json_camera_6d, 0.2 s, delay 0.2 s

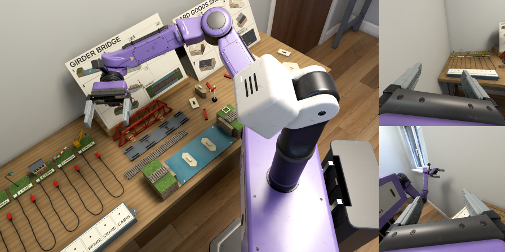R -228 -15 785, 3 86 -51, -100 5 2, 94. L -195 475 524, -85 -31 44, 53 -45 71, 94. Base. Camera 964, -9 -58 -81
{"right": {"position": [-0.228, -0.015, 0.785], "rotation": [-0.041, -0.513, -0.857, -0.999, 0.048, 0.020], "gripper": 0.094}, "left": {"position": [-0.195, 0.475, 0.524], "rotation": [0.020, -0.837, -0.547, 0.532, -0.455, 0.715], "gripper": 0.094}, "base": [0.000, 0.000, 0.000]}

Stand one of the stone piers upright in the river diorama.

{"right": {"position": [-0.225, -0.016, 0.784], "rotation": [-0.039, -0.513, -0.857, -0.999, 0.045, 0.018], "gripper": 0.094}, "left": {"position": [-0.193, 0.474, 0.523], "rotation": [0.022, -0.837, -0.547, 0.530, -0.454, 0.716], "gripper": 0.094}, "base": [-0.001, 0.000, -0.082]}
